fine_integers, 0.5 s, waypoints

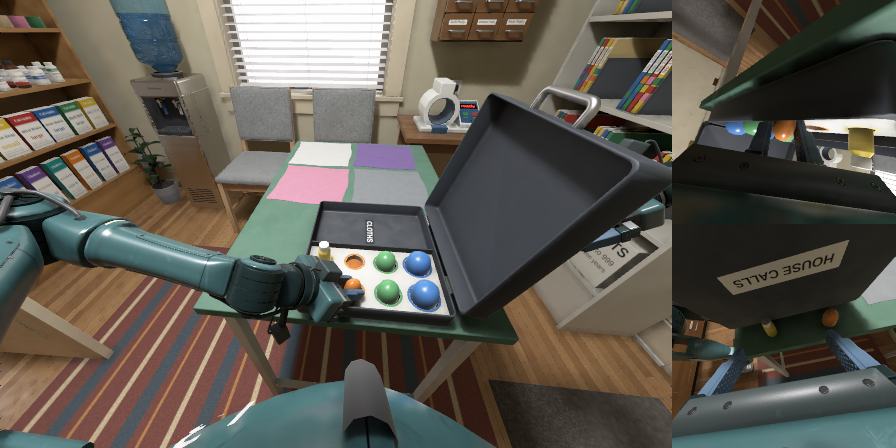R 479 -358 138, 1 77 -63, 100 -1 0, 110. L 378 3 35, 47 -61 -64, 79 61 0, 29. Base. Head 6 40. Camera 114 8 421, 76 7 -65, 10 -100 0
47927,-35766,13815,-17032,-16841,-8052,11000,37784,316,3466,10151,20723,-4798,2850,0,0,0,981,7014

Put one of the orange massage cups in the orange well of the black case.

47917,-35764,13796,-17057,-16907,-8125,11000,37784,339,3564,10158,20728,-4801,4350,-50,22,-1,949,7135
